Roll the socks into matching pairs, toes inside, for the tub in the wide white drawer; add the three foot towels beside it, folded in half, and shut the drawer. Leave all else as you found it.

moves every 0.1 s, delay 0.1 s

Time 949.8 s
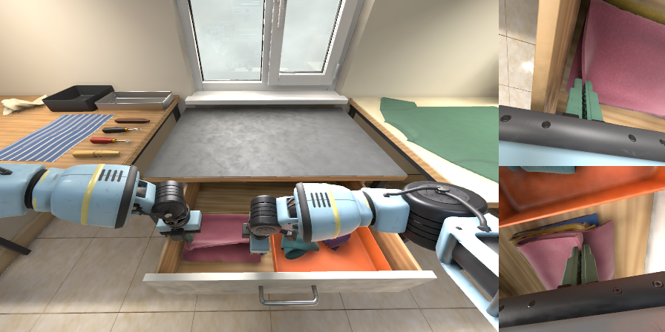C543 R501636308490599513501513401002e581563290 L450634311500600500600500507003e391539283 E500543

R502500493495500499500 L498502493
R502500492495500499500 L498501493
R502500492494500499500 L499501493
R501500492494500499500 L499502493
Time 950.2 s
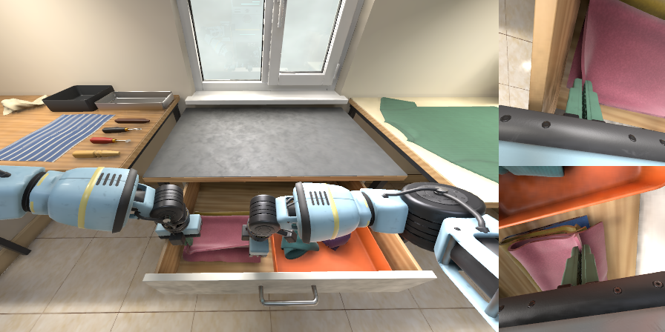C543 R501637305490599507501507400002e581564290 L450635308500600500600500507003e390539283 E500543

R501500494496500499500 L499502495
R501500496498501499500 L498501496
L498500498
R501500499499500499500
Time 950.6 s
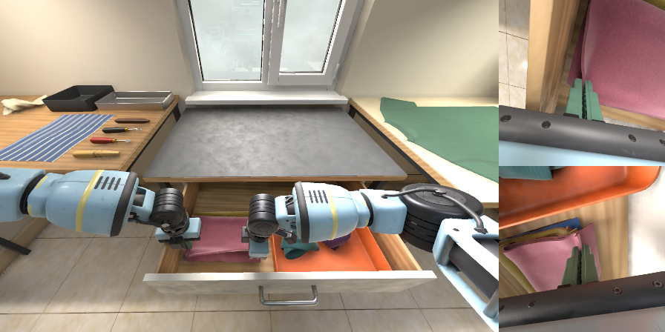C543 R501637302491600501500501400002e581564290 L450635306500600500600500507003e390539282 E500543

L499500500
hold
R500500500500500500500 L500500500
hold
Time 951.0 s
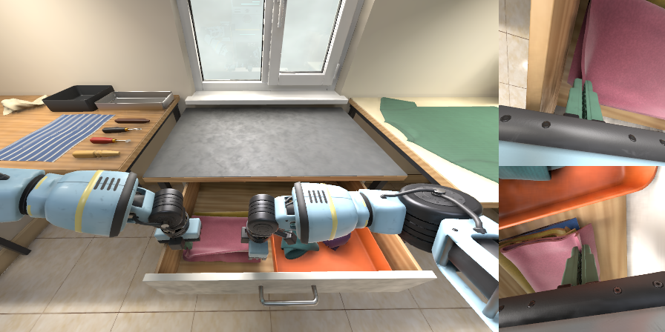C543 R501637302491600500500500400002e581564290 L450635306500600500600500507003e390539282 E500543

hold
L499500500500500500500
R500500500 L500500500
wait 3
R500500500500500500527 L499500500500500501527
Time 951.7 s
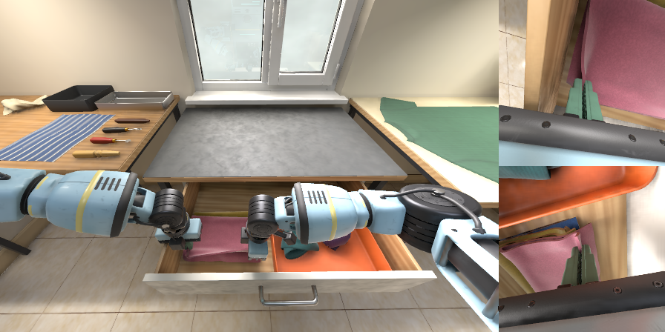C543 R501637302491600501500501400002e580565290 L450635306500600500600500507003e390539282 E500543

L499500500500500500500
hold
hold
hold
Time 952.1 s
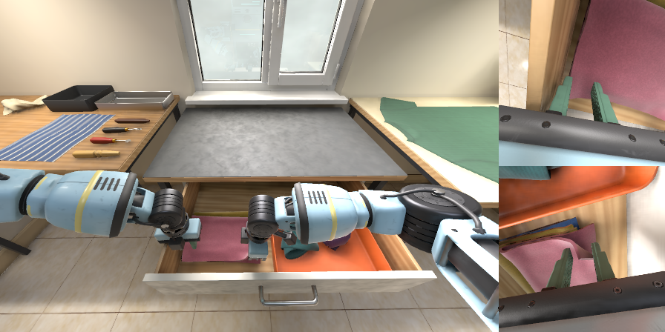C543 R501637302491600501500501400029e581565290 L450635306500600500600500508030e390539282 E500543

hold
R500499500
R501496500 L500496500
R503490501 L499491501
R503484501499500500500 L498485501
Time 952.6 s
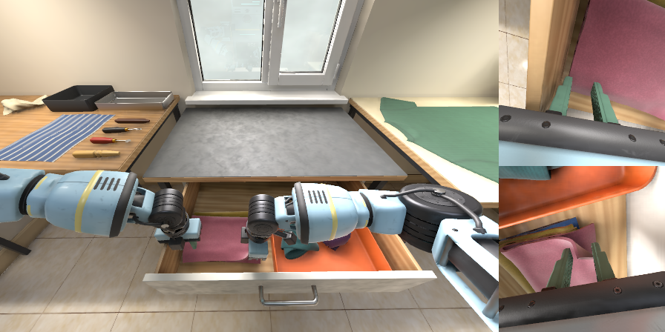C543 R501636302491600501500501400029e581564290 L450634306500600500600500507030e389538282 E500543

R503480501 L499480500
R502484500 L500484500
L500493500500500501500
hold
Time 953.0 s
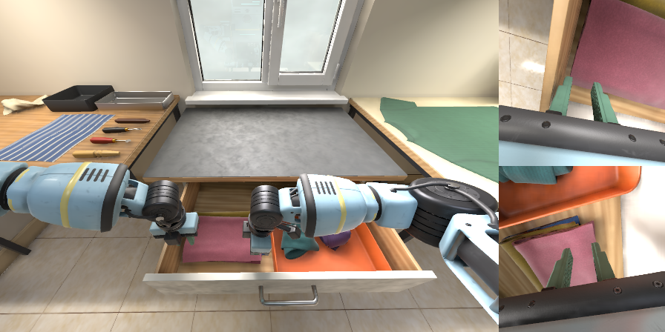C543 R502629302491600500500500400029e583561290 L449627306500600500600500507030e388535281 E500543

hold
R500500500
hold
R500498500 L500499500
R500493500501500500500 L500495500500500499500
